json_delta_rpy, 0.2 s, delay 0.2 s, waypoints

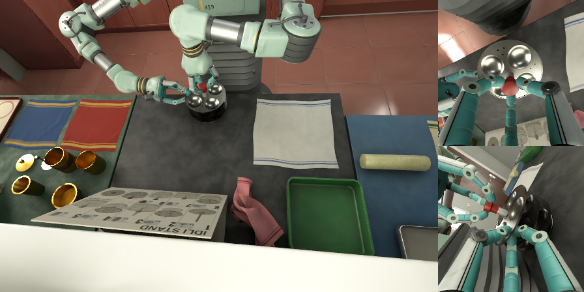R 375 -123 93, 9 98 -18, -2 -18 -98, 0, tips 0 -8 145, 5 4 145, -4 4 146. L 384 -52 148, 0 0 -100, -11 99 0, 24, tips 0 18 145, 18 -10 145, -19 -10 146. Base. Camera 905 123 751, -43 -14 -89, -9 99 -12

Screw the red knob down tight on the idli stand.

{"right": {"position": {"x": 0.2, "y": 0.3, "z": -0.6}, "rotation": {"roll": -0.1, "pitch": 0.0, "yaw": 0.0}, "grip": 0.32, "thumb": {"thumb_x": 0.0, "thumb_y": 30.5, "thumb_z": -22.6}, "index": {"index_x": -34.9, "index_y": -21.2, "index_z": -37.0}, "middle": {"middle_x": 35.6, "middle_y": -22.1, "middle_z": -39.1}}, "left": {"rotation": {"roll": 0.0, "pitch": 0.0, "yaw": -62.0}, "grip": 0.15, "thumb": {"thumb_x": 0.0, "thumb_y": -29.9, "thumb_z": -20.0}, "index": {"index_x": -37.1, "index_y": 21.1, "index_z": -31.1}, "middle": {"middle_x": 38.9, "middle_y": 22.1, "middle_z": -33.0}}, "base": {"forward": -0.2, "left": 0.3, "turn_left": 0.0}}
